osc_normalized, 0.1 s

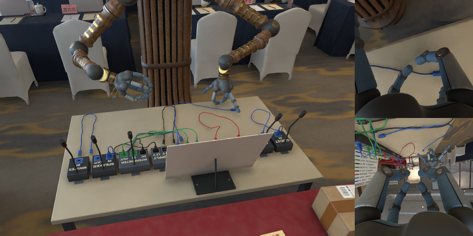R 528 -197 223, 10 90 -42, -59 40 70, 37, tips 0 -28 179, 29 0 179, 0 29 179, -29 0 179. L 417 262 18, 0 -1 -100, -47 88 -1, 16, tips 0 18 163, 145 0 158, 0 -18 163, -146 0 158. Base. Camera 1774 -275 965, -79 15 -60, 19 98 0

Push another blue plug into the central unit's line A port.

[0.000, 0.000, 0.000, 0.000, 0.000, 0.000, 0.62, 0.000, 0.000, 0.000, 0.000, 0.000, 0.000, 0.000, 0.000, 0.000, 0.000, 0.000, 0.000, -0.006, -0.033, 0.110, 0.000, 0.000, 0.000, 0.75, 0.000, 0.000, 0.000, 0.000, 0.000, 0.000, 0.000, 0.000, 0.000, 0.000, 0.000, 0.000, 0.000, 0.000, 0.000]
